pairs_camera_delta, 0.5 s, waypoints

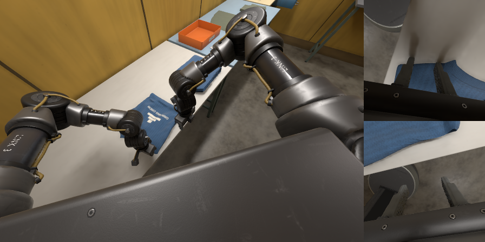R 20 12 673, 4 45 89, 59 -73 34, 64. L -188 175 681, 0 50 87, -91 -35 20, 39. Base. Head -15 60. Camera 1492, 0 -50 -87

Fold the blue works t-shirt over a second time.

R: position x=+0 y=+0 z=+0 | L: position x=+0 y=+1 z=+2 rotation rx=-0.2 ry=+0.1 rz=+0.0 grip=-7 | base forward=+0 left=+0 turn_left=+0.0
